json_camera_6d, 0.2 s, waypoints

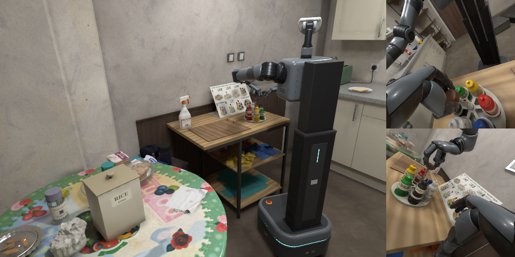R 722 -278 2288, -24 90 37, -97 -24 -3, 96, tips 17 -13 122, 29 106 123, 6 107 125, -18 107 121. L 529 -253 2113, 7 92 38, -84 -15 52, 26, tips 17 -25 123, 25 -68 125, 6 -68 124, -14 -42 56. Base. Camera 762, -5 -93 -37
{"right": {"position": [0.722, -0.278, 2.288], "rotation": [-0.061, 0.369, -0.928, -0.970, -0.242, -0.033], "gripper": 0.096, "thumb": [0.017, -0.013, 0.122], "index": [0.029, 0.106, 0.123], "middle": [0.006, 0.107, 0.125], "ring": [-0.018, 0.107, 0.121]}, "left": {"position": [0.529, -0.253, 2.113], "rotation": [-0.536, 0.357, -0.765, -0.842, -0.153, 0.518], "gripper": 0.026, "thumb": [0.017, -0.025, 0.123], "index": [0.025, -0.068, 0.125], "middle": [0.006, -0.068, 0.124], "ring": [-0.014, -0.042, 0.056]}, "base": [0.000, 0.000, 0.000]}

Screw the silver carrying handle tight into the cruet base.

{"right": {"position": [0.721, -0.279, 2.289], "rotation": [-0.060, 0.371, -0.927, -0.969, -0.245, -0.035], "gripper": 0.095, "thumb": [0.017, -0.013, 0.122], "index": [0.029, 0.106, 0.123], "middle": [0.006, 0.107, 0.125], "ring": [-0.018, 0.107, 0.121]}, "left": {"position": [0.528, -0.253, 2.113], "rotation": [-0.844, 0.249, -0.474, -0.532, -0.285, 0.798], "gripper": 0.012, "thumb": [0.021, -0.060, 0.109], "index": [0.023, -0.046, 0.118], "middle": [0.006, -0.051, 0.117], "ring": [-0.013, -0.042, 0.056]}, "base": [0.000, 0.000, 0.000]}
